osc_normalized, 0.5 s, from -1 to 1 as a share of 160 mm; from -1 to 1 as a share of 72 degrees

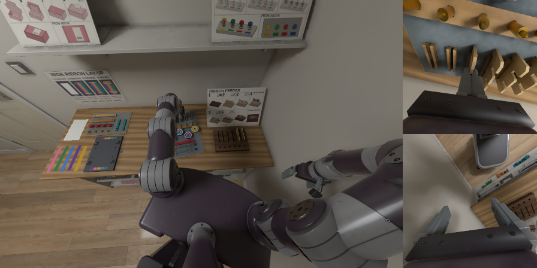R 277 -318 308, 0 0 -100, 0 100 0, 94. L 589 444 52, 29 19 -94, -55 83 0, 5. Base. Head 21 59. Camera 6 25 916, 48 18 -86, 36 -93 0

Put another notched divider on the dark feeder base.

[0.001, 0.002, 0.000, 0.000, 0.000, 0.000, -1.00, -0.026, -0.131, 0.389, -0.024, 0.032, -0.004, 1.00, 0.000, 0.000, 0.000, 0.000, 0.000]
